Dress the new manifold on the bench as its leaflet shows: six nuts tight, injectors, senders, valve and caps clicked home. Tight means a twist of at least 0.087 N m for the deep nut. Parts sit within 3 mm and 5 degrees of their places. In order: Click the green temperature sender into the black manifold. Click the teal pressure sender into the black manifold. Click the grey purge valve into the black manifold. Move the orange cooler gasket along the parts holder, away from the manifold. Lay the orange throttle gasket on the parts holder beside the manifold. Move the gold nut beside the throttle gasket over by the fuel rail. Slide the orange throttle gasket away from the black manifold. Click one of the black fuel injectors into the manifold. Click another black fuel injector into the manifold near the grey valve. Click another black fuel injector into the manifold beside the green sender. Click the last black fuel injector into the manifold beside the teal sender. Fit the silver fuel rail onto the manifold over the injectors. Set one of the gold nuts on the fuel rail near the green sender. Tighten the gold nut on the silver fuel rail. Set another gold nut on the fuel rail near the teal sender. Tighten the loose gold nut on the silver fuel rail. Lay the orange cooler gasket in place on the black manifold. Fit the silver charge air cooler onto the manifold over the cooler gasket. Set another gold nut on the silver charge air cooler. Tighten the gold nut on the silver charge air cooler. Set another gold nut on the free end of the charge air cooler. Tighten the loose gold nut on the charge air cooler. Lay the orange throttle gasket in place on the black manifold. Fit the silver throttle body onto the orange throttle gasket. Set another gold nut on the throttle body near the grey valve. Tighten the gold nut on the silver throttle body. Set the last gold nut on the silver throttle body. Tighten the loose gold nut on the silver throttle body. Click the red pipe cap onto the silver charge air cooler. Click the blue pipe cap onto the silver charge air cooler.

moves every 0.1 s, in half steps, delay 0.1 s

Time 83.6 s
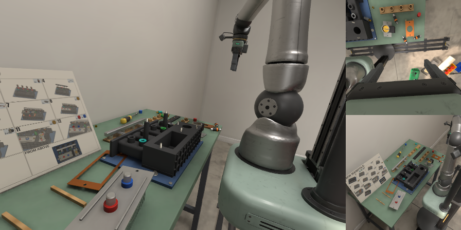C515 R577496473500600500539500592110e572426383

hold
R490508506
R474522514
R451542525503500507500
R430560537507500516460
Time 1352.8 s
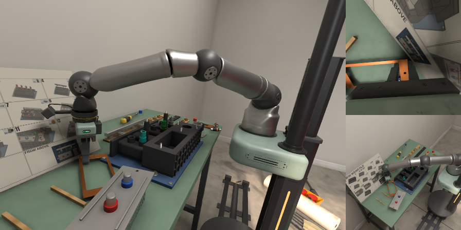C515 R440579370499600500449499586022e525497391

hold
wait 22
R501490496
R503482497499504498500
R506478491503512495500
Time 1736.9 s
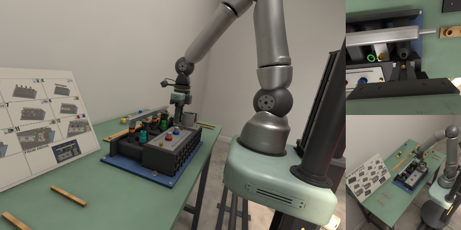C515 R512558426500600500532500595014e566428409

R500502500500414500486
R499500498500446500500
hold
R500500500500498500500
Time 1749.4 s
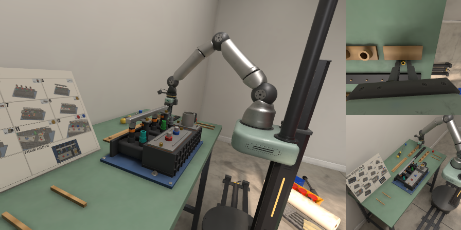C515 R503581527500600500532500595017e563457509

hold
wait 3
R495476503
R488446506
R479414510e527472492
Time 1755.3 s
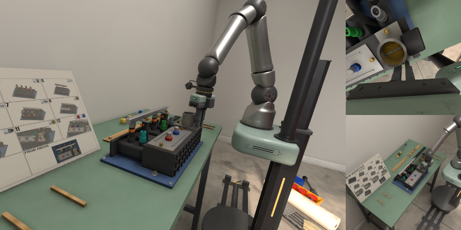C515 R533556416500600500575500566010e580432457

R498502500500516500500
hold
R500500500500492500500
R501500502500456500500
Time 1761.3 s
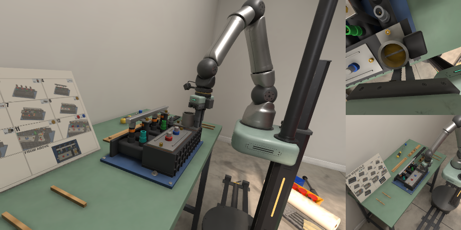C515 R533557417500600500573500569011e579432457

R500500500500512500500
R502500500500460500500
R501500502500420500500
R501500502500402500500
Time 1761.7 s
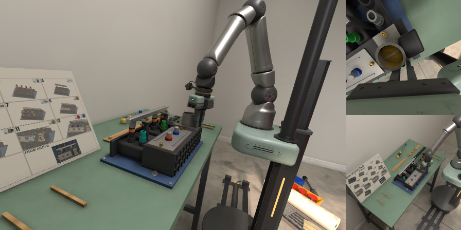C515 R533557417500600500569500572015e580432457

R501500502500398500500
R501500502500398500500e483506529
R500500502500406500485
R498500501500442500500
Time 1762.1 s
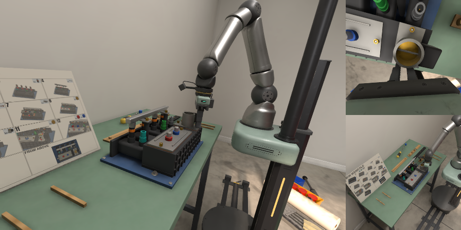C515 R533557418500600500500500600015e577433462

R500500498500480500500
hold
R500500500500508500500
R500500500500542500500
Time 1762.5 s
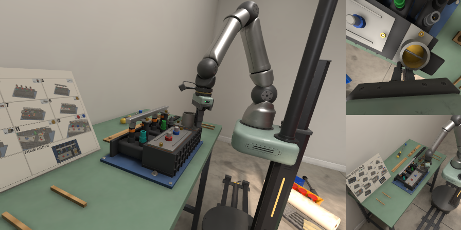C515 R533557418500600500484500599009e576434464

R500500498500580500500
R500500498500598500500
R500500498500602500500
R499500498500602500500
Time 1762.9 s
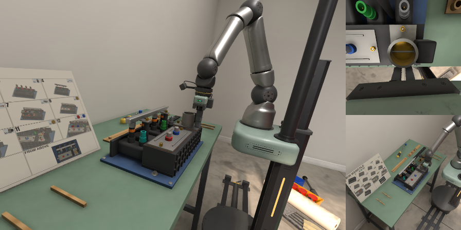C515 R533557417500600500542500591009e578433460

R498500500500594500510
R500500500500558500506
R500500500
hold
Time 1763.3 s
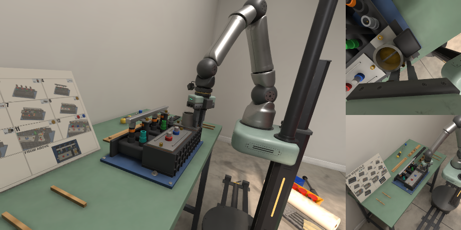C515 R533557417500600500583500556015e580432455

R500500500500500500500
R500500500
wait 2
R500500500500456500500
R501498502500414500500e490504524
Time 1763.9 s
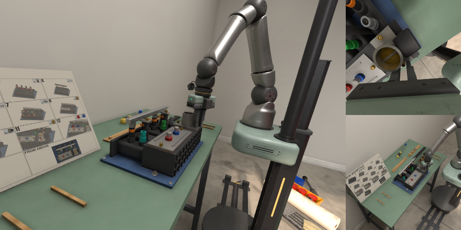C515 R532557417500600500581500559015e580432455

R501498502500400500500
R501500502500400500500
R501500502500400500500
R499500504500406500485
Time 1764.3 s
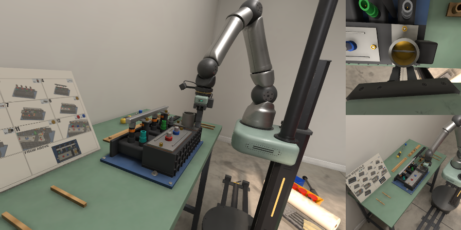C515 R533557417500600500519500598015e578433460

R500500502500442500500
R500500502500480498500
hold
R500500500500508500500
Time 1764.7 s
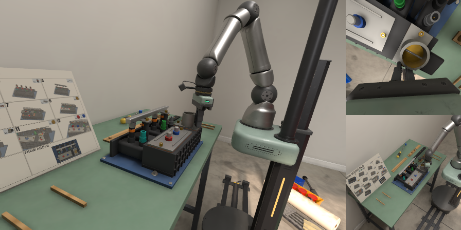C515 R533557418500600500483500598009e576433463

R500500500500544500500
R500500498500580500500
R499500498500598500500
R499500498500602500500
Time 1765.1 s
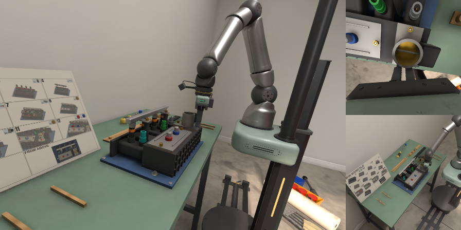C515 R533557417500600500523500597009e578433461

R498500500500602500500
R498500500500594500510e505498487
R498500500500558500506
hold
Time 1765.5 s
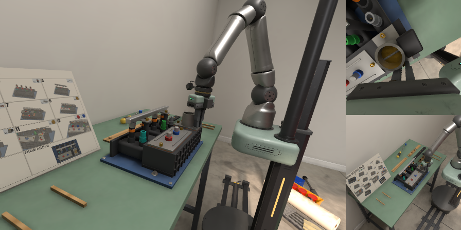C515 R532557417500600500581500559009e580432457

R500500500502502500500
hold
R500500500500500500500
hold
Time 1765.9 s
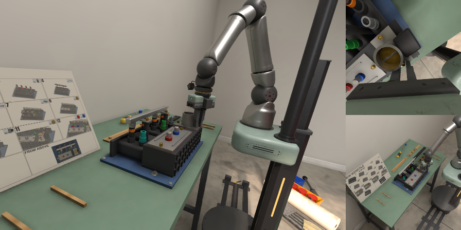C515 R532557417500600500583500556015e580432456

hold
R500500500500492500500
R500500502500456500500
R501500502500420500500
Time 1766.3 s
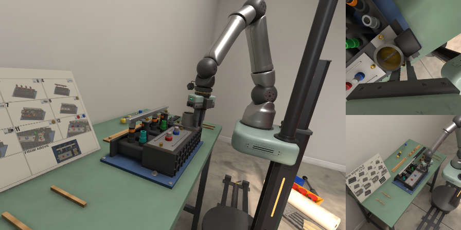C515 R532557417500600500579500561015e580432456

R503500503500402500500
R501500502500400500500
R500502502500400500500
R500500502500406500485
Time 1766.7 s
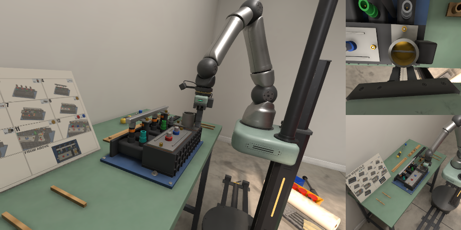C515 R533557418500600500519500598015e578433460

R500500500500442500500e491506521
R500500500500480500500
hold
R500500500500508500500
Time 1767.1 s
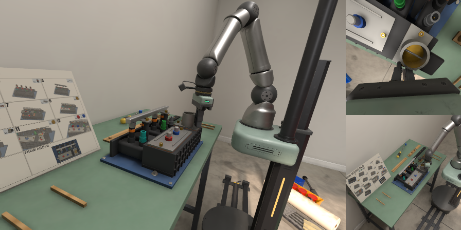C515 R533557418500600500483500598009e576434464

R500500500500544500500
R500500498500580500500
R500500498500598500500
R499500498500602500500
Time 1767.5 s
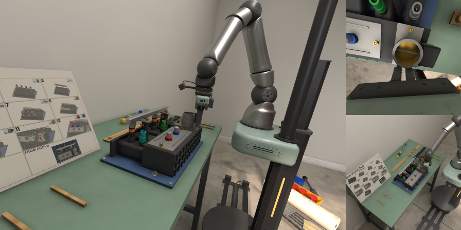C515 R533557417500600500523500597009e578433461

R499500498500602500500
R498500500500594500510
R498500500500558500506
R500500500500512500500
